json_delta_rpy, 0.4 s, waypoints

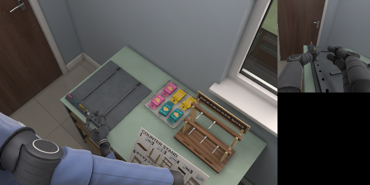R 509 12 110, 57 82 -3, 81 -56 18, 19, tips 0 -21 177, 15 20 178, -15 20 178. Base. Camera 18 -694 1620, 43 31 -85, 52 -85 -4

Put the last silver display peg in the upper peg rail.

{"arm": {"position": {"x": 6.1, "y": 39.9, "z": -56.1}, "rotation": {"roll": 3.7, "pitch": 1.9, "yaw": -1.9}, "thumb": {"thumb_x": 0.0, "thumb_y": 0.0, "thumb_z": 0.1}, "index": {"index_x": 0.0, "index_y": -0.7, "index_z": 0.0}, "middle": {"middle_x": 0.0, "middle_y": 0.4, "middle_z": 0.0}}}
